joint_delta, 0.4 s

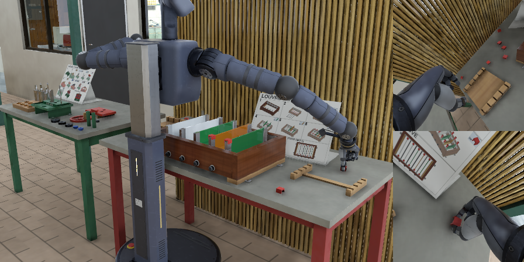R joints 45 74 -88 43 165 -41 -89, 427 -677 20, 0 0 -100, 97 24 0, 8, tips 14 30 124, 16 61 125, 7 44 67, -10 40 60, -21 39 54. L joints 105 115 -88 131 96 -69 0, 340 419 331, 0 0 -100, -95 30 0, 20, tips 15 -22 124, 15 -72 125, 6 -43 74, -10 -40 66, -21 -39 59. Torso joints 724. Base. Camera -1239 -1339 683, 71 65 -28, 67 -74 -1

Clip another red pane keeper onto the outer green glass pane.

R454621605735371509532492t506534485i506468484m500501496r500502496l500501498 L500498500499499500501501t500500500i500501500m500500500r500500500l500500500 B500500500
